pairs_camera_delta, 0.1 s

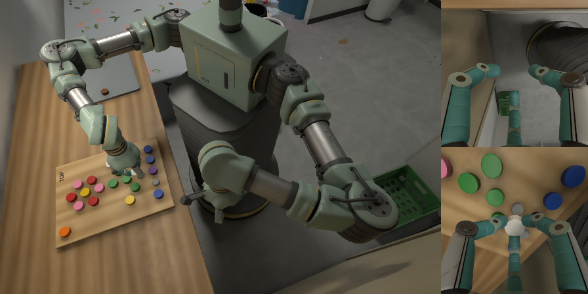R -284 80 806, 3 52 85, 94 -31 15, 26, tips 0 -20 146, 18 10 146, -19 11 146. L 7 159 679, 4 53 85, -77 -53 36, 48, tips 0 32 146, 28 -16 147, -27 -16 147. Base. Camera 1574, -4 -53 -85

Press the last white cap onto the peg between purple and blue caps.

R: position x=+51 y=+15 z=-6 rotation rx=-0.2 ry=+0.6 rz=+0.2 grip=-15 thumb thumb_x=+0 thumb_y=+9 thumb_z=-4 index index_x=-13 index_y=-7 index_z=-6 middle middle_x=+13 middle_y=-7 middle_z=-6 | L: position x=+0 y=+0 z=+0 grip=-1 thumb thumb_x=+0 thumb_y=+1 thumb_z=+0 index index_x=+0 index_y=+0 index_z=-1 middle middle_x=-1 middle_y=+0 middle_z=-1 | base forward=+0 left=+0 turn_left=+0.0
